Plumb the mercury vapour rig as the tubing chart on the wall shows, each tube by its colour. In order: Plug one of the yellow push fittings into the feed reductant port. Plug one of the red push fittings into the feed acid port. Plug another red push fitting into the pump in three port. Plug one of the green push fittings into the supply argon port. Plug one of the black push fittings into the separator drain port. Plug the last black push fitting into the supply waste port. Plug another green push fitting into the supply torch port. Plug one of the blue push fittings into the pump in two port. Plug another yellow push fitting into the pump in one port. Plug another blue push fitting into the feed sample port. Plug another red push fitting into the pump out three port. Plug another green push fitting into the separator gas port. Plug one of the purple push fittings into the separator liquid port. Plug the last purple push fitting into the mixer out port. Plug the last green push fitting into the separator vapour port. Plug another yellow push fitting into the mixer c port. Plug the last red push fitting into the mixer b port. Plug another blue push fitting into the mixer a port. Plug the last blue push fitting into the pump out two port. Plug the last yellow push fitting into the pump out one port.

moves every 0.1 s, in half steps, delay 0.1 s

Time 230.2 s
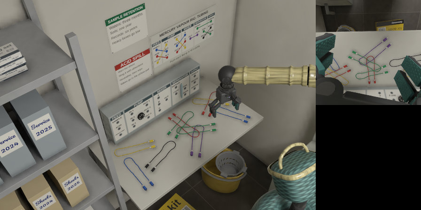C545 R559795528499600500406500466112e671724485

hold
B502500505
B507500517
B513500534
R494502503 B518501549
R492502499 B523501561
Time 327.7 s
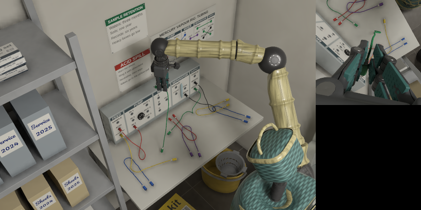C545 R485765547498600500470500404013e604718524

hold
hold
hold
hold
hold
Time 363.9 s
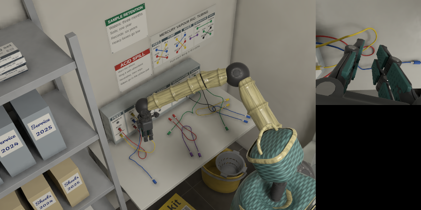C545 R458847536498600499536500407026e573749541

R506516472500460500500e501518514
R505516470500462500500e501520514
R505518470498462500500
R505518470498462500500
R505518470500462500500
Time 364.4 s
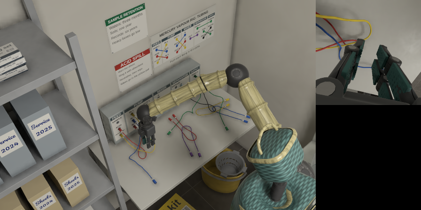C545 R460851528498600499567500426026e573754544

R503516470500462500500
R503514468500462500500
R503516466500460500500e493520507
R503518468500460500500
R501518468500462500500
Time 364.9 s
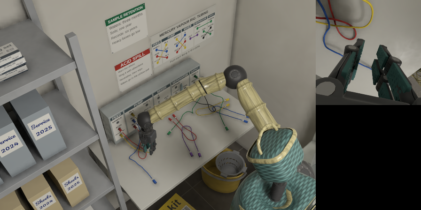C545 R460856520499600498589500455026e571757545

R501516466500462500500
R501516466500462500500
R501516466500462500500e490520505
R501518464500462500500
R501518464500462500500
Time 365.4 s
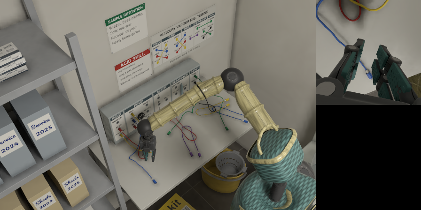C545 R461860511500600498599500489026e568761546

R501516462498460500500
R502516460500462500500
R501518462500462500500e484518501
R502518460500462500500e484522503
R501516462500462500500
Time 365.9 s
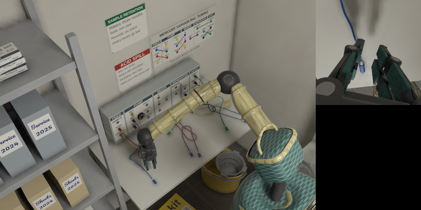C545 R461865501501600499597500525026e564765545

R503516462500464500500
R503516466500468500500
R502518474500476500500
R501518484498486500500
R501512492498494500500
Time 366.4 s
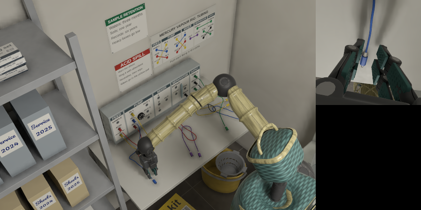C545 R461870491501600499584500554026e560769544

hold
hold
R500516500e498514504
R500534502e493522505
R498538502e492520503
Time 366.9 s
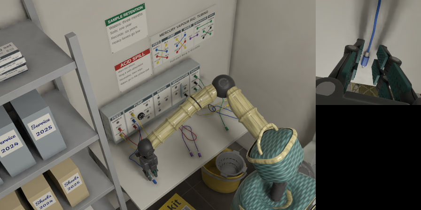C545 R461873490501600498583500556026e559771545

R498526500e494512501
R502514498
hold
R500500500
R498500498500500500474
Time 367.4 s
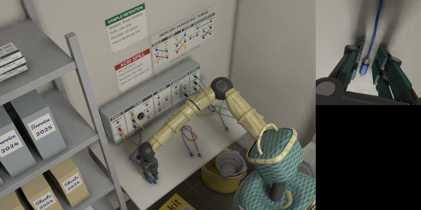C545 R461879491501600498583500556026e557774545

hold
R500500500
hold
hold
hold
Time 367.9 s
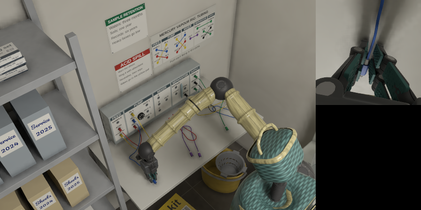C545 R461879491501600498583500556013e557774545

R500474500
R498448504500504500500
R497434514500516500500e518468498
R494438524500528500500e520470500
R491448529500536500500e518472498
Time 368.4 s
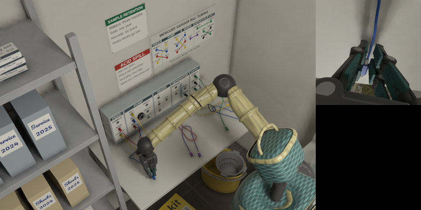C545 R461870492501600498586500551013e560769545

R491458529500538500500e514474495
R492464527500536500500e512478495
R491462529500536500500e510476495
R492466527500538498500e510478495
R492468527500538500500e509478493
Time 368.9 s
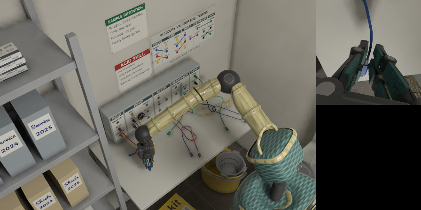C545 R459857501500600498599500517013e564762544

R492470527502538500500e509480493
R494470528502538500500
R494476526500538500500
R492480523500536500500
R492484523500538500500
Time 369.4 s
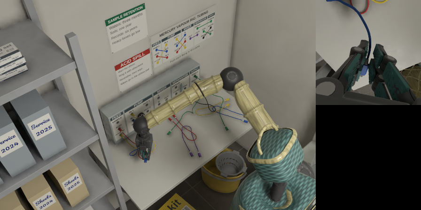C545 R457850508499600498598500481013e567757542

R490486523500538500500e503488494
R492490521500538500500e500492496
R492492521500538500500e499490494
R490494521500536500500e499490492
R490494521500536500500e497490490
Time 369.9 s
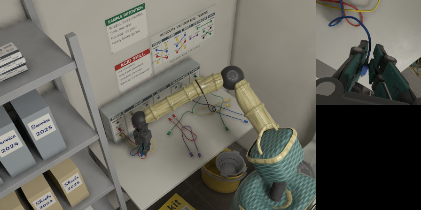C545 R454847514499600498585500448013e567754540

R490498519500538500500e497490490
R490498519502538500500e495490492
R488496517502538500500
R488496519500538500500
R488496519500538500500
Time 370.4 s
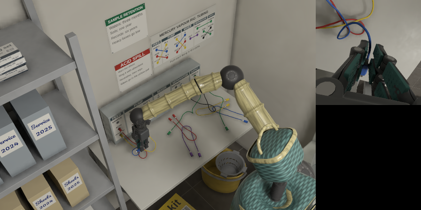C545 R452846519498600499562500421013e566751538

R488496517500536502500
R488496517500538502500
R486496517500538500500e491496489
R484496517500538500500e487496487
R484498517502538500500e487494487
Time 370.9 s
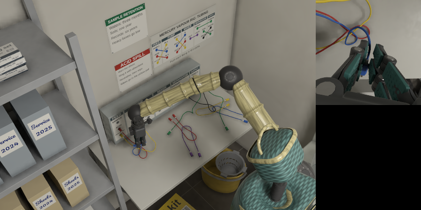C545 R448845524497600499531500405013e564748535

R484494517502538500500e487492485
R485494515500538500500
R482492517500538500500
R482492517500536500500
R482492517502536500500
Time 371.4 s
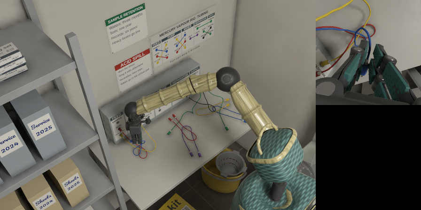C545 R444844529497600500499500400013e560747530

R480492516502538502500
R480490516502538502500e485498485
R481488514500538500500
R478486516500538500500
R476486518500538500500
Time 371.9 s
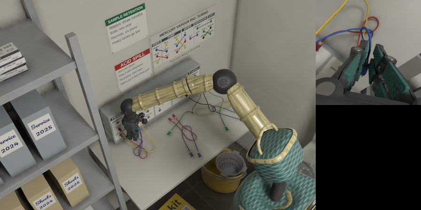C545 R439841534497600501461500408013e555746526

R477486516500538500500
R476486518502538500500
R478486520502538500500
R476486520502536502500e477508488
R467492529502532502500
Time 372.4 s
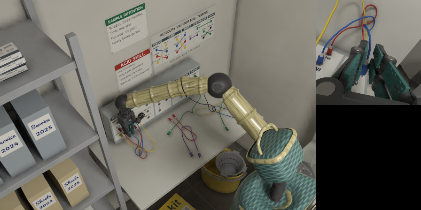C545 R433837539497600503432500427013e549746520

R463502537500524500500
R467508535500514500500
R475508528
R488504517
hold
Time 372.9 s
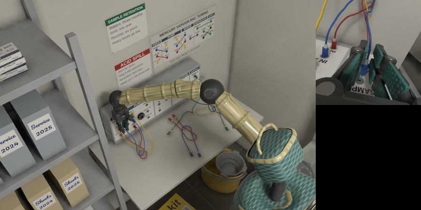C545 R425838547498600503421500438013e541754518

hold
hold
R495498506
R489498511500502500500
R487500515
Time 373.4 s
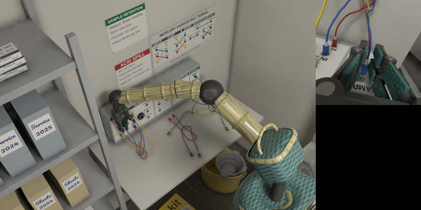C545 R424838548497600504421500438013e540755518

R487500513
R489498513
R487498515
R487500515
R491500511
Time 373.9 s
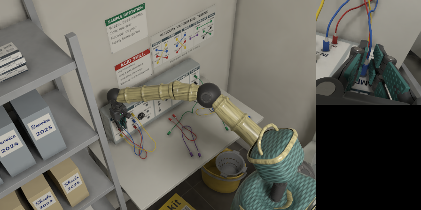C545 R422838551498600503421500439013e537759518

R498500504502498502500
R502500498
R502500496
hold
hold
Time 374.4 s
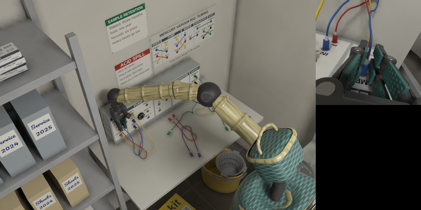C545 R422838551497600503421500438013e538758518

R502500496500500500513
hold
hold
R500498500
hold
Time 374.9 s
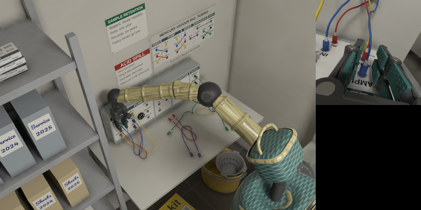C545 R422838550497600504421500438026e538757518

hold
hold
R509478487e512484503
R524456482
R554444501500500500500
R580452525498500498500
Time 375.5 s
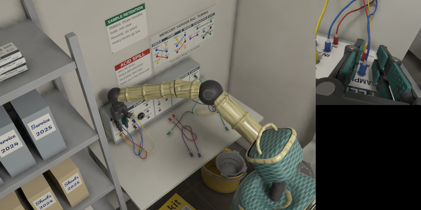C545 R424834549497600503421500439026e541753518

R590478548496500498500
R591506558496500498500e578476549
R589530560e574490553
R585544556498498498500e564498548
R582556553496498496500e556506545
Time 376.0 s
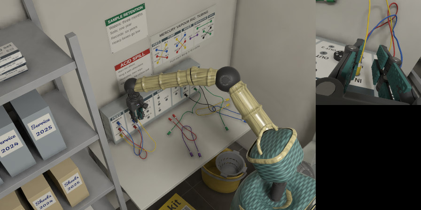C545 R447830560498600502421500438026e561743528

R578562551e550510543
R574566549e549512540
R576566549498500498500e549516540
R576562551e547518540
R578564553498500498500e549520538
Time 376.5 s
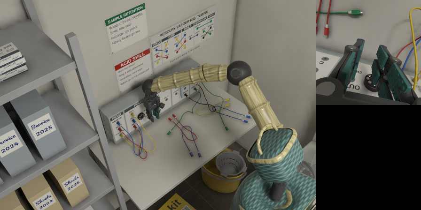C545 R469847573500600500422500438026e575746540

R580556553e551520537
R582552553498500498500
R574550549498498498500
R561552541
R538548523
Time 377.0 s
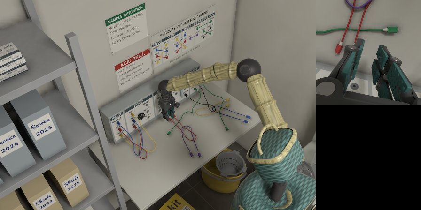C545 R490863588501600498422500437026e589751549

R517536510
R504520502
hold
hold
hold
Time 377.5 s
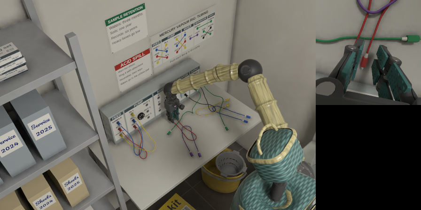C545 R495871591502600498422500437026e591754552

hold
R500516498e499512508
R500532500
R500538500
R498530500
R498514498
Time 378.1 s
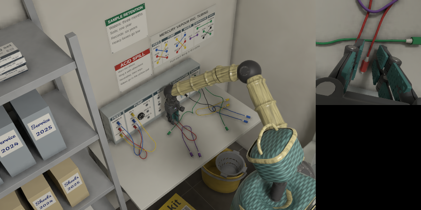C545 R495877591502600498422500437026e590757553

hold
hold
hold
hold
R500502500498500500474
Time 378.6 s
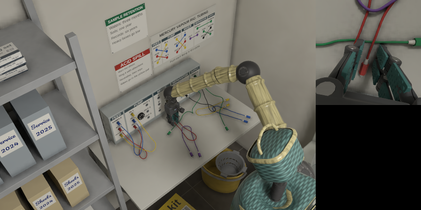C545 R495878591502600498422500437026e589758553

hold
hold
hold
hold
hold
hold
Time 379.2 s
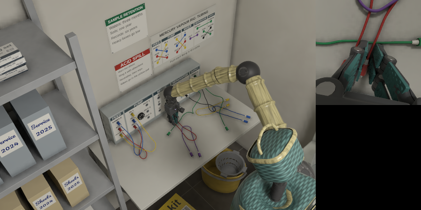C545 R495878591502600497422500437013e589758553

R500476498
R500448496
R500416496e525462486
R501398494e530456483
R500390496e528452478
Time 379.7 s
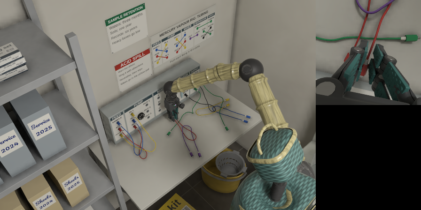C545 R495866590502600498422500437013e592753552

R500390496e524454476
R501390494e522458476
R501392494e520460476
R500392496500502500500e518462476
R500394496e516464475
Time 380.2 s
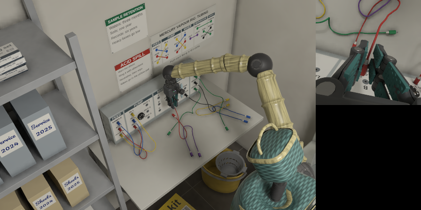C545 R496836589501600497422500437013e599741545

R500392496e512466475
R501392494500500498500e510468477
R501392494e506470476
R500394496e504470474
R500392496e500472474
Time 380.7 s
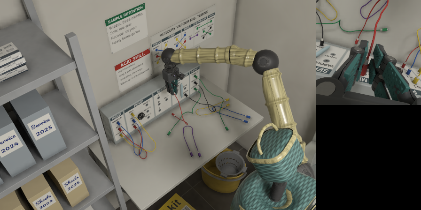C545 R496807588502600498422500438013e602732539

R501390494e498474474
R501390494500502500500e496476474
R500392496e490478475
R500394496e486480477
R500396496e482484476
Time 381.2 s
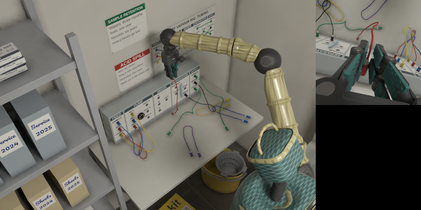C545 R497778587501600497421499438013e602725532

R500400496e478486478
R499412494e476490480
R498436496e481492486
R500460498e487496491
R500480500e492498495
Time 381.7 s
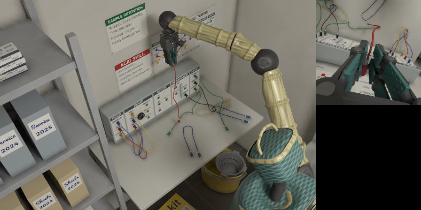C545 R497755586501600497421499438013e597722526

hold
hold
R500500500
hold
hold
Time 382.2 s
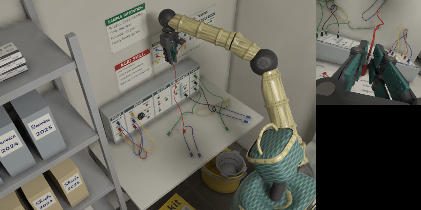C545 R497753586501600497421500438013e596722526

hold
hold
hold
hold
hold
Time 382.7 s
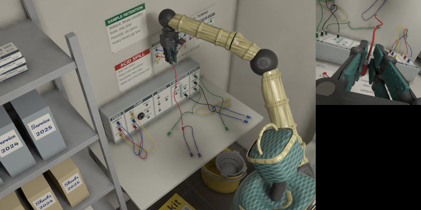C545 R497754586501600497421500438013e596722526

hold
hold
hold
hold
hold
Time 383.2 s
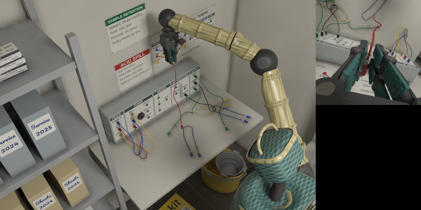C545 R497754586501600497421500438013e596722526

hold
hold
hold
hold
hold
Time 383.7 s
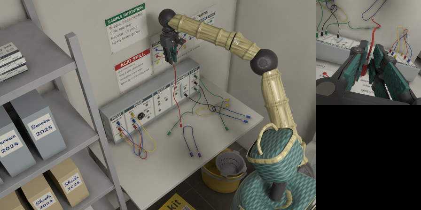C545 R497754586501600497421500438013e596722526

hold
hold
hold
hold
hold
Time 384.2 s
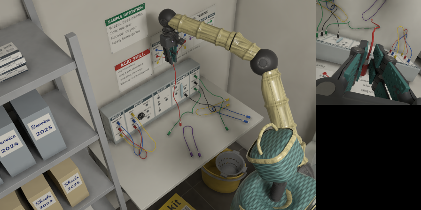C545 R497754586501600497421500438013e596722526

hold
hold
hold
hold
hold
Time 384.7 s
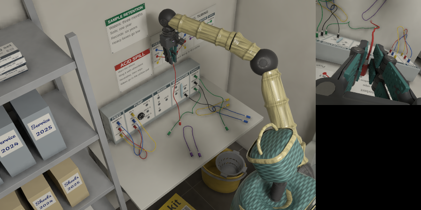C545 R497754586501600497421500438013e596722526

hold
hold
hold
hold
hold
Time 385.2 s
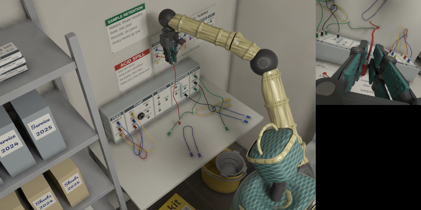C545 R497754586501600497421500438013e596722526

hold
hold
hold
hold
hold
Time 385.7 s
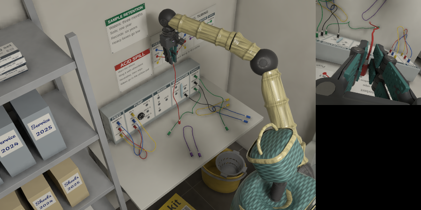C545 R497754586501600497421500438013e596722526

hold
hold
hold
hold
hold
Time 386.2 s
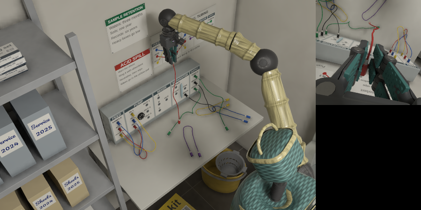C545 R497754586501600497421500438013e596722526

hold
hold
hold
hold
hold
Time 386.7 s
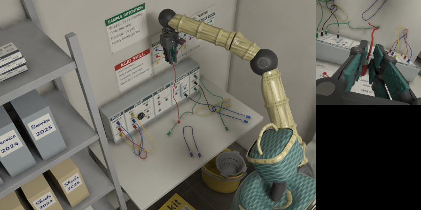C545 R497754586501600497421500438013e596722526

hold
hold
hold
hold
R494500473
R491500445
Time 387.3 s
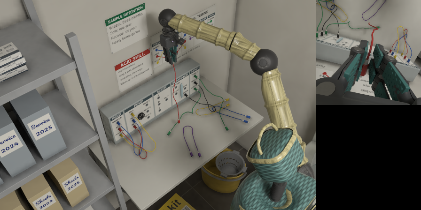C545 R497754586501600497421500438013e596722526

R485498416502500500500
R481498400e521468468
R479500394e519470466
R481502392500500500500e515470463
R481502392e511472461
